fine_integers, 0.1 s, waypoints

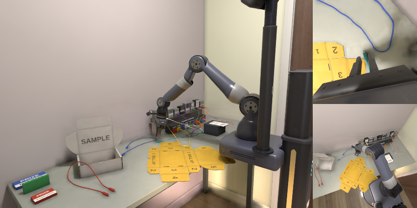R 588 189 49, 10 17 -98, 84 -54 -1, 22. Base. Camera -407 1165 549, 70 -69 -20, -70 -71 -4
58753,18864,4867,-26569,-14535,-2640,2193,0,0,0

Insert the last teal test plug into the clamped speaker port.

58903,18886,1875,-26643,-14427,-2705,2193,44,-5,11
